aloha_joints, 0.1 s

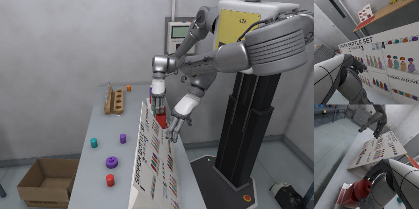R joints 10 37 -40 137 34 -78 7, 430 -113 151, 0 0 -100, 56 83 0, 46, tips 13 19 134, 26 81 135, 7 82 135, -11 43 70. L joints 86 47 -100 126 -134 86 -54, 485 141 208, 0 0 -100, -94 -34 0, 104, tips 9 10 133, 25 -112 135, 6 -113 135, -11 -113 131. Torso joints 859. Base. Camera 858 657 696, -40 -76 -51, -89 47 1
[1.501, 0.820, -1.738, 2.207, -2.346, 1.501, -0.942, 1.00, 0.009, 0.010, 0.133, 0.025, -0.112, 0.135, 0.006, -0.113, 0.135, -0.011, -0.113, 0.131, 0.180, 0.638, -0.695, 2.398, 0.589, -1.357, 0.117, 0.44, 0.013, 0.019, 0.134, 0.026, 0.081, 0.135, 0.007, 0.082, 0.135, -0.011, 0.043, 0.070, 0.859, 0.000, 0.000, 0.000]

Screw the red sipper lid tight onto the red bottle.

[1.501, 0.821, -1.738, 2.209, -2.347, 1.501, -0.942, 1.00, 0.009, 0.010, 0.133, 0.025, -0.112, 0.135, 0.006, -0.113, 0.135, -0.011, -0.113, 0.131, 0.110, 0.530, -0.719, 2.411, 0.309, -1.449, 0.321, 0.29, 0.014, 0.035, 0.132, 0.025, 0.072, 0.134, 0.007, 0.073, 0.133, -0.011, 0.043, 0.067, 0.859, 0.000, 0.000, 0.000]
